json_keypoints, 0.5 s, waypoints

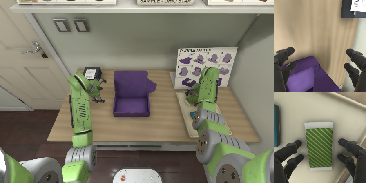R 597 -407 20, 0 0 -100, 91 41 0, 78, tips 18 -47 147, 18 47 147, -18 47 147, -18 -47 147. L 579 230 138, 49 -10 -86, 87 -5 50, 110, tips 18 63 147, 18 -63 146, -18 -63 146, -18 64 146. Base. Head 0 53. Camera 108 0 759, 60 0 -80, 0 -100 0
{"right": {"points": [596.6, -407.0, 139.7, 552.2, -427.2, 19.7, 641.1, -386.8, 19.7], "thumb": [18.0, -46.8, 146.9], "index": [18.4, 46.8, 146.7], "middle": [-18.4, 47.1, 146.6], "ring": [-18.4, -47.1, 146.7]}, "left": {"points": [519.7, 242.2, 241.9, 634.9, 226.7, 170.5, 522.4, 233.5, 105.8], "thumb": [18.0, 62.9, 146.7], "index": [18.4, -63.0, 146.5], "middle": [-18.4, -63.0, 146.4], "ring": [-18.4, 63.8, 146.5]}, "base": [0.0, 0.0, 0.000], "head": [0.001, 0.923]}

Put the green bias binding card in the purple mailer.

{"right": {"points": [596.1, -406.3, 137.8, 557.5, -423.7, 17.9, 634.5, -388.7, 17.8], "thumb": [18.0, -39.2, 146.9], "index": [18.4, 40.0, 146.6], "middle": [-18.4, 39.6, 146.6], "ring": [-18.4, -40.8, 146.6]}, "left": {"points": [519.9, 242.1, 241.7, 635.4, 226.6, 170.4, 522.4, 233.3, 105.4], "thumb": [18.0, 63.5, 145.9], "index": [18.4, -63.4, 146.4], "middle": [-18.4, -63.3, 146.3], "ring": [-18.4, 63.4, 146.1]}}
